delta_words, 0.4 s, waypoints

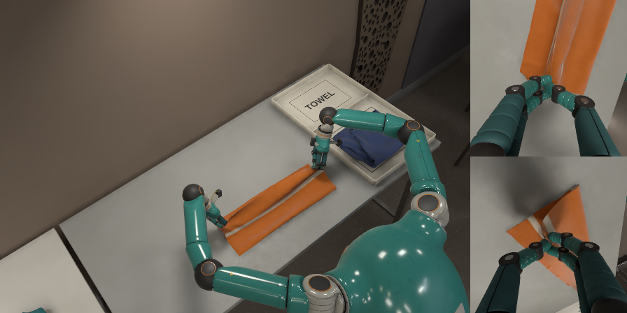R 223 1490 1158, -18 94 -28, 19 -24 -95, 0, tips 0 -5 143, 12 7 145, -12 3 143. L -159 1495 908, 32 94 7, 74 -21 -64, 0, tips 0 1 143, 12 -3 148, -12 1 146. Base. Camera 2367, -6 77 63, 100 7 0

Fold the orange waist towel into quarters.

R left 12 down 21 away 17 tipnear 1 cw 2 tipright 2t500513492i500488495m500493496 L left 13 down 21 away 18 tipnear 1 ccw 1 open 1t500478485i500524486m500519488 B500500500
